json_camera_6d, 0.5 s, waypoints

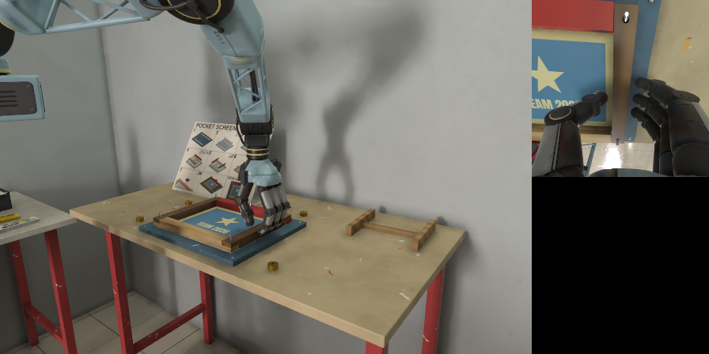R -17 121 1053, 2 97 24, 78 13 -61, 43, tips 0 -34 176, 30 32 178, 0 32 178, -30 31 178. Camera 433, -2 -97 -25
{"arm": {"position": [-0.017, 0.121, 1.053], "rotation": [0.623, -0.199, 0.757, 0.782, 0.133, -0.609], "gripper": 0.043, "thumb": [0.000, -0.034, 0.176], "index": [0.030, 0.032, 0.178], "middle": [0.000, 0.032, 0.178], "ring": [-0.030, 0.031, 0.178]}}

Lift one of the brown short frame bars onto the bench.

{"arm": {"position": [-0.017, 0.134, 1.057], "rotation": [0.623, -0.200, 0.756, 0.782, 0.132, -0.609], "gripper": 0.043, "thumb": [0.000, -0.035, 0.176], "index": [0.030, 0.032, 0.178], "middle": [0.000, 0.032, 0.178], "ring": [-0.030, 0.032, 0.178]}}
